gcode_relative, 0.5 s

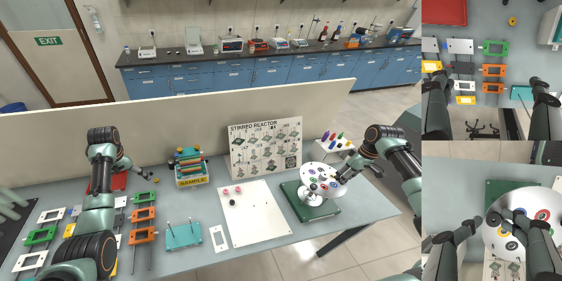R 431 -658 193, 0 0 -100, -12 99 0, 31, tips 0 -25 145, 12 24 147, -12 24 146. L 603 217 203, 0 0 -100, 0 -100 0, 126, tips 0 75 145, 12 -74 147, -12 -74 147. Base. Head -12 42. Camera 136 -20 795, 72 -16 -67, -21 -98 0

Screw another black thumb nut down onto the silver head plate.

T1 G91 G1 X0.9 Y1.1 Z-0.1 A-0.2 B-0.3 C39.8 S16.8
T1 M100 (thumb) 0.0 6.9 0.0
T1 M100 (index) 0.0 -7.1 0.1
T1 M100 (middle) 0.0 -8.8 0.1
